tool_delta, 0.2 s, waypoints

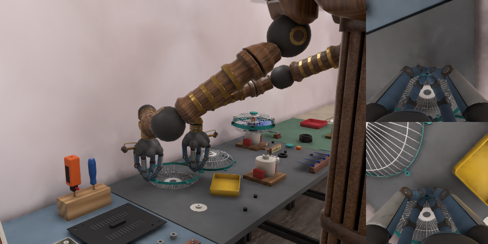R 62 604 1577, 0 100 0, -27 0 -96, 8, tips 0 -14 179, 12 0 180, -1 14 180, -14 0 180. L -150 604 1457, 0 100 0, -96 0 27, 6, tips 0 13 179, 12 0 179, 0 -13 179, -12 0 179. Base. Camera 653, 0 24 97, 100 0 0

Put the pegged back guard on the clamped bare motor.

R500500500500500501492t500512495i487500491m501484492r515500492 L500500500501500500494t500488493i483500489m501518489r517500489 B500499500
